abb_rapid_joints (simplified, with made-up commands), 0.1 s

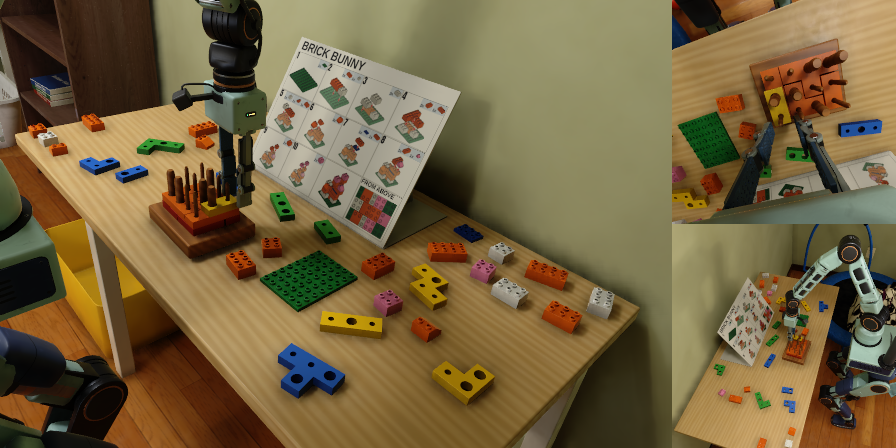R joints 17 27 26 123 -20 35 25, 426 35 88, -1 0 -100, 4 100 0, 37. Torso joints 294. Base. Camera -13 -661 539, 60 60 -53, 74 -67 7
MoveAbsJ [17.4,26.6,25.9,122.6,-19.6,35.1,24.8], v10, fine, tool0;
g_MoveTo 37.1;
Set_torso [294.3];
Set_base [0.0,0.0,0.0];

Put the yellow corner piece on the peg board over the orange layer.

MoveAbsJ [18.2,25.2,26.8,122.4,-18.5,36.6,23.8], v60, fine, tool0;
Set_base [0.0,0.2,0.0];
